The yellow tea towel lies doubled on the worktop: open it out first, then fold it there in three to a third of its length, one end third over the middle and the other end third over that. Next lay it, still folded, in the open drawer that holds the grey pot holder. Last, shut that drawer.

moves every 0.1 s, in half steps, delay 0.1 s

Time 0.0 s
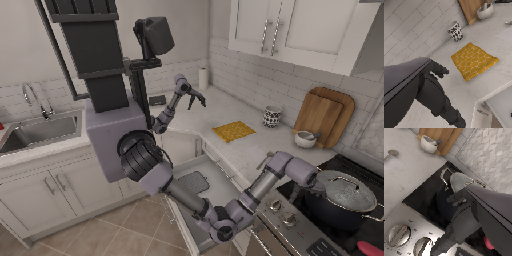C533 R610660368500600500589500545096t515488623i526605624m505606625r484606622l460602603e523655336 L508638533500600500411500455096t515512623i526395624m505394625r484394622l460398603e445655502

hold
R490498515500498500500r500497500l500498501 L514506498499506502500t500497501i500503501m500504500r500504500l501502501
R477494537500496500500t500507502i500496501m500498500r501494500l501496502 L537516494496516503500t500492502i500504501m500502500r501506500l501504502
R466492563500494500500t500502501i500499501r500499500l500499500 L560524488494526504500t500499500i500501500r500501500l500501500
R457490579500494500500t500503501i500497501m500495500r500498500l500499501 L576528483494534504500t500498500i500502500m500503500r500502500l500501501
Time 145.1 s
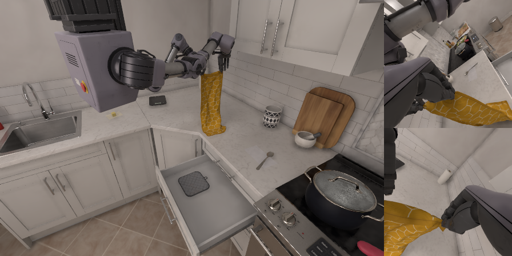C533 R551583560506599512497488599000t514539625i521550626m505552625r489547622l472548609e500556471 L516583543533594499434524571000t514461626i520453624m505450627r489453622l472452609e443588514

hold
hold
hold
hold
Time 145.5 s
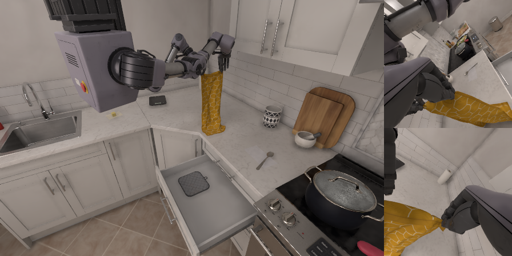C533 R551583560506599512497488599000t514539625i521550626m505552625r489547622l472548609e500556471 L516583543533594499434524571000t514461626i520453624m505450627r489453622l472452609e443588513

R500504500 L500504500
R500514500e500514500 L500514500e500514500
R500528500e500528500 L500528500e500528500
R500542500e500542500 L500542500e500542500
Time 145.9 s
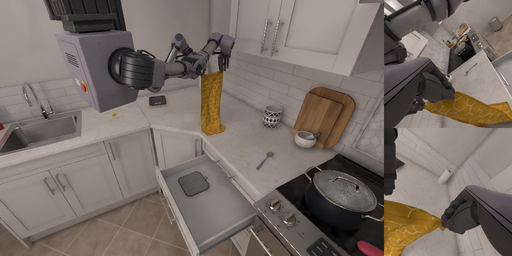C533 R551585560506599512497488599000t514539625i521550626m505552625r489547622l472548609e500559471 L516585543533594499434524571000t514461626i520453624m505450627r489453622l472452609e442591513

R500552500e500548500 L500552500e498548499
R500552500e500548500 L500552500e498548499
R500548500e500546500 L500548500e498546499
R500542500e500544500 L500544500e500544500
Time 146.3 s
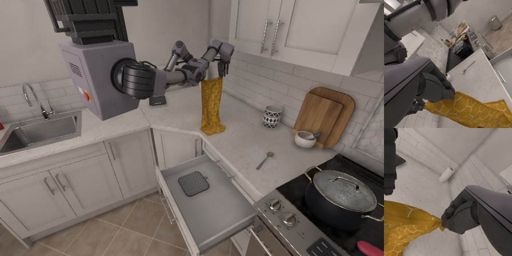C533 R551594560506599512497488599000t514539625i521550626m505552625r489547622l472548609e500567471 L516595543533594499434524571000t514461626i520453624m505450627r489453622l472452609e442599513

R500546500e500546500 L500546500e498544499
R500542500e500542500 L500542500e500542500
R500544500e500544500 L500544500e500544500
R500540500e500542500 L500540500e500542500
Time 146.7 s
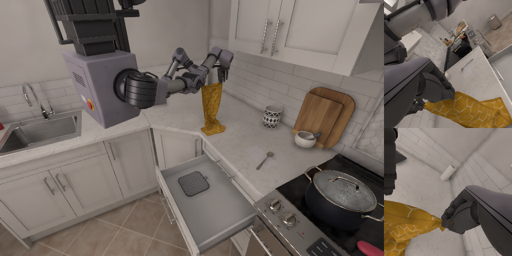C533 R551604560506599512497488599000t514539625i521550626m505552625r489547622l472548609e500576471 L516604543533594499434524571000t514461626i520453624m505450627r489453622l472452609e442608513

R500540500e500542500 L500540500e500542500
R500538500e500540500 L500536500e502540501
R500532500e502538501 L500532500e503538504
R500518500e502524501 L500518500e503524504
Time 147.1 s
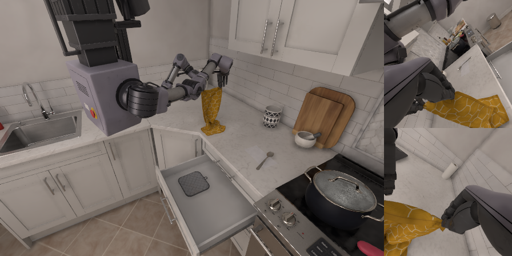C533 R551613560506599512497488599000t514539625i521550626m505552625r489547622l472548609e500587471 L516613543533594499434524571000t514461626i520453624m505450627r489453622l472452609e442618513

hold
hold
hold
hold
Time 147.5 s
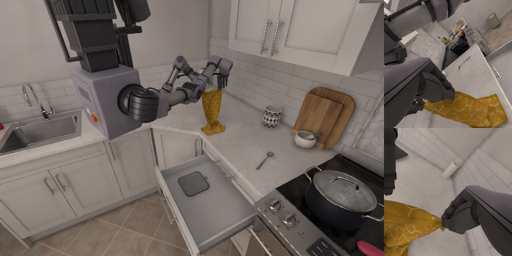C533 R551614560506599512497488599000t514539625i521550626m505552625r489547622l472548609e500588471 L516614543533594499434524571000t514461626i520453624m505450627r489453622l472452609e443619514

hold
L500500500
R500500500
B501503500
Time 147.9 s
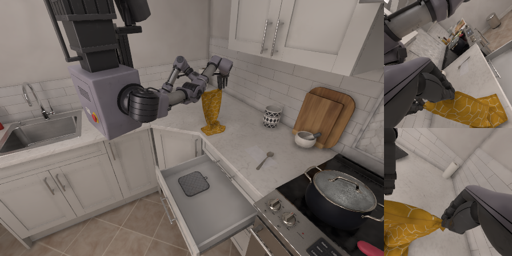C533 R551614560506599512497488599000t514539625i521550626m505552625r489547622l472548609e500588471 L516614543533594499434524571000t514461626i520453624m505450627r489453622l472452609e443619514

B504514500
B509530500
B514544500
B516552501
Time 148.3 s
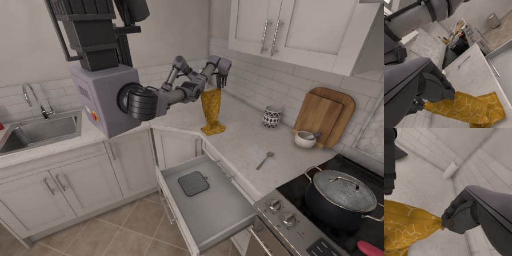C533 R548614564506599512497488599000t514539625i521550626m505552625r489547622l472548609e497588476 L513615547533594499434524571000t514461626i520453624m505450627r489453622l472452609e440619519

B517555501
B516552500
B514544500
B509529500
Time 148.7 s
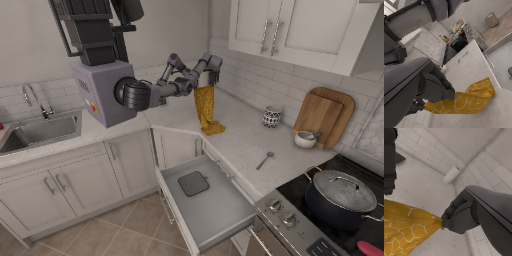C533 R537614586506599512496488599000t514539625i521550626m505552625r489547622l472548609e487588497 L503614569533594499434524571000t514461626i520453624m505450627r489453622l472452609e430620539

B504513500
hold
hold
hold
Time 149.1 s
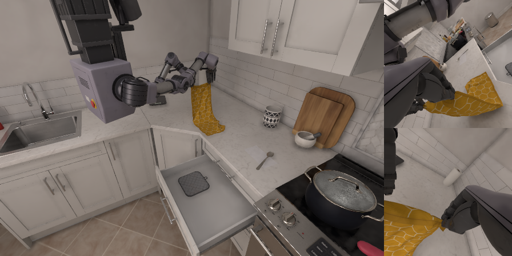C533 R534614593506599512496488599000t514539625i521550626m505552625r489547622l472548609e483588504 L499614576533594499434524571000t514461626i520453624m505450627r489453622l472452609e426619546

hold
hold
hold
hold
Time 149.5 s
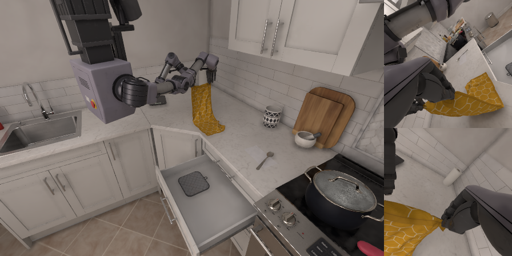C533 R534614593506599512496488599000t514539625i521550626m505552625r489547622l472548609e483588504 L499614575533594499434524571000t514461626i520453624m505450627r489453622l472452609e426619546

hold
hold
hold
hold
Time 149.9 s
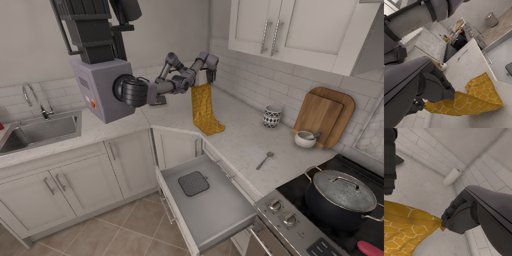C533 R534614593506599512496488599000t514539625i521550626m505552625r489547622l472548609e483588504 L499614576533594499434524571000t514461626i520453624m505450627r489453622l472452609e426619546

hold
hold
hold
hold
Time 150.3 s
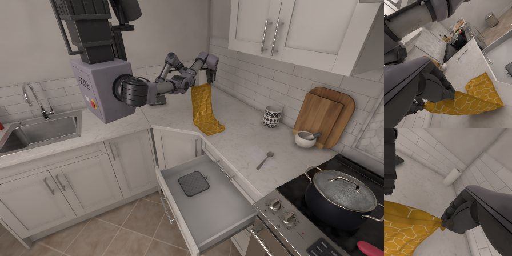C533 R534614593506599512496488599000t514539625i521550626m505552625r489547622l472548609e483588504 L499614576533594499434524571000t514461626i520453624m505450627r489453622l472452609e426619546

hold
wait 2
R500502500 L500502500
R500508500e500508500 L500508500e500508500
R500520500e500522500 L500522500e500522500
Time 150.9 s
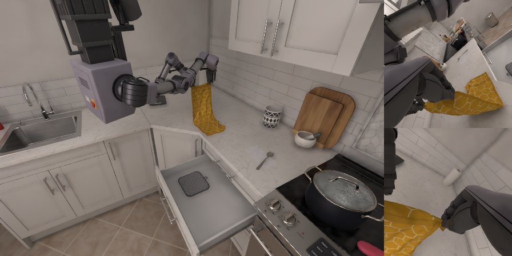C533 R534615593506599512496488599000t514539625i521550626m505552625r489547622l472548609e483588504 L499615576533594499434524571000t514461626i520453624m505450627r489453622l472452609e426620546

R500536500e500536500 L500536500e500536500
R500546500e500544500 L500546500e500544500
R500556500e498550499 L500554500e497550496
R500550500e498548499 L500550500e499546497
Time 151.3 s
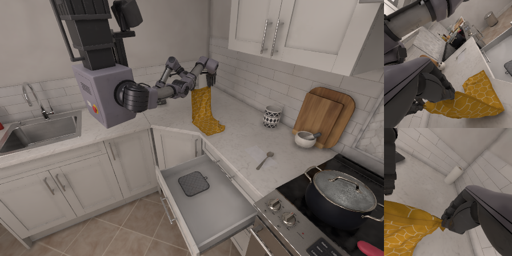C533 R534623593506599512496488599000t514539625i521550626m505552625r489547622l472548609e483594504 L499623576533594499434524571000t514461626i520453624m505450627r489453622l472452609e426626546

R500544500e500544500 L500544500e500544500
R500544500e500546500 L500544500e500546500
R500546500e500546500 L500546500e500546500
R500546500e500546500 L500546500e500546500
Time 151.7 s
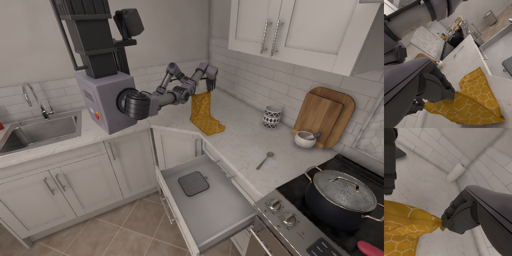C533 R534633593506599512496488599000t514539625i521550626m505552625r489547622l472548609e483604504 L499633576533594499434524571000t514461626i520453624m505450627r489453622l472452609e426636546

R500544500e500544500 L500544500e500544500
R500542500e500544500 L500542500e500544500
R500544500e500544500 L500544500e500544500
R500544500e500544500 L500544500e500544500
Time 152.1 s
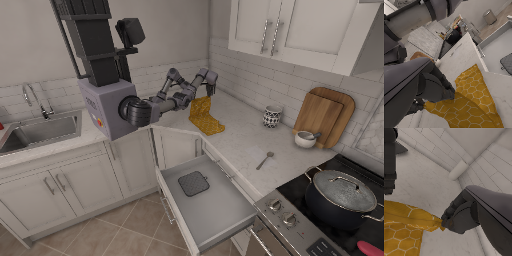C533 R534642593506599512496488599000t514539625i521550626m505552625r489547622l472548609e483613504 L499642576533594499434524571000t514461626i520453624m505450627r489453622l472452609e426645546

R500542500e500542500 L500542500e500542500
R500542500e500542500 L500542500e500542500
R500534500e500538500 L500534500e502540501
R500522500e502528501 L500522500e503530504
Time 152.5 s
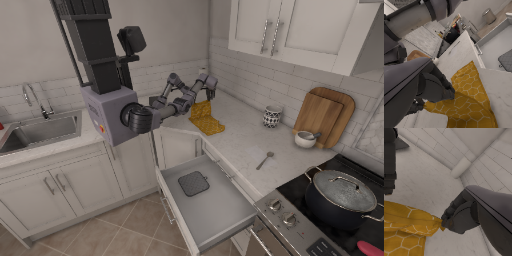C533 R534652593506599512496488599000t514539625i521550626m505552625r489547622l472548609e483624504 L499652576533594499434524571000t514461626i520453624m505450627r489453622l472452609e426656546

hold
hold
hold
hold
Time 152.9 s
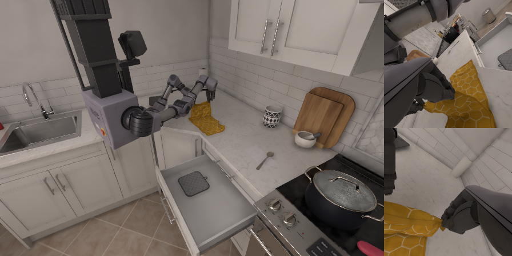C533 R534652593506599512496488599000t514539625i521550626m505552625r489547622l472548609e483626504 L499652576533594499434524571000t514461626i520453624m505450627r489453622l472452609e426658547

hold
hold
B500501500
B503509500
B507523500
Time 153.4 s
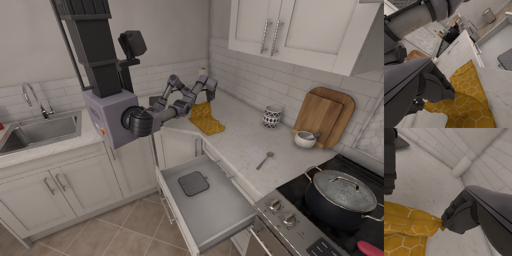C533 R534652593506599512496488599000t514539625i521550626m505552625r489547622l472548609e483626504 L499653576533594499434524571000t514461626i520453624m505450627r489453622l472452609e426658547

B512538500
B515549499
B517556499
B519559499
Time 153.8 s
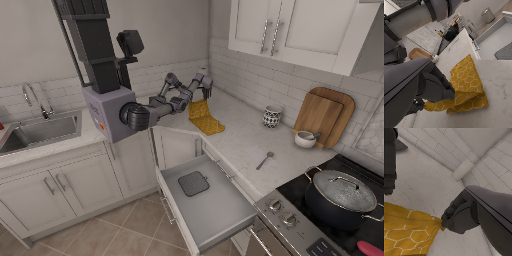C533 R526652608506599512496488599000t514539625i521550626m505552625r489547622l472548609e477626517 L492653591533594499434524571000t514461626i520453624m505450627r489453622l472452609e420658559

B518557500
B516551500
B512539499
B508526499
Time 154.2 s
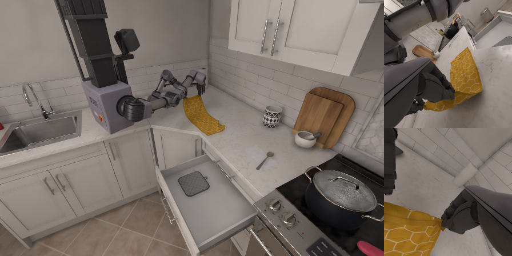C533 R515652630506599512497488599000t514539625i521550626m505552625r489547622l472548609e466626539 L481652613533594499434524571000t514461626i520453624m505450627r489453622l472452609e409658581

B504512500
hold
hold
hold
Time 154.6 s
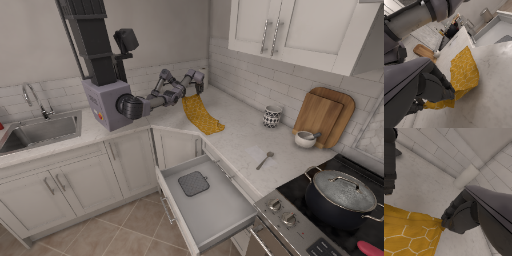C533 R514652634506599512497488599000t514539625i521550626m505552625r489547622l472548609e463626546 L479653617533594499434524571000t514461626i520453624m505450627r489453622l472452609e405658588

hold
hold
hold
R497520505501500498500 L497518505499500506500
